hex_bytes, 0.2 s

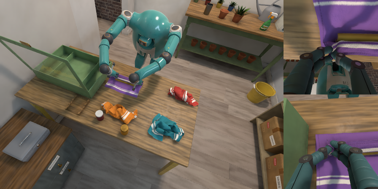R -146 966 881, 22 81 54, 93 -1 -36, 0, tips 0 -5 145, 12 6 147, -12 6 147. L 62 962 808, 20 82 54, -93 -1 36, 0, tips 0 9 145, 12 -4 146, -12 -2 145. Base. Camera 1021, 8 81 58, 100 -9 0

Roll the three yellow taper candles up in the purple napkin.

8027FC7F77FE7F3800DAD8006AD86180093184480092B8448007F47F47FC808803D9180093A85E8006E483D8006E2842800800800
